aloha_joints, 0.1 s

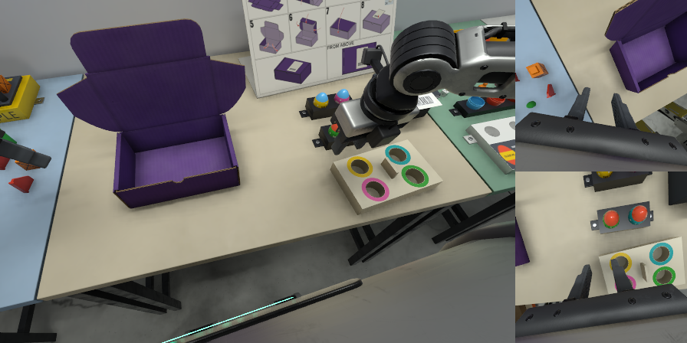R joints 71 76 -86 134 67 -77 59, 345 -274 99, 21 0 -98, 1 -100 0, 36. L joints 93 68 -100 108 96 -64 -2, 449 261 143, 18 -30 -94, -66 -75 11, 40. Torso joints 417. Base. Head -17 57. Camera 107 -21 476, 52 -16 -84, -29 -96 0
[1.624, 1.187, -1.744, 1.883, 1.678, -1.113, -0.042, 0.36, 1.239, 1.333, -1.494, 2.340, 1.162, -1.341, 1.038, 0.33, 0.417, 0.000, 0.000, 0.000, -0.299, 1.000]

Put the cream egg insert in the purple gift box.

[1.614, 1.220, -1.712, 1.800, 1.801, -1.175, -0.326, 0.36, 1.213, 1.516, -1.489, 2.340, 1.229, -1.279, 0.853, 0.33, 0.417, 0.000, 0.000, 0.000, -0.299, 0.999]
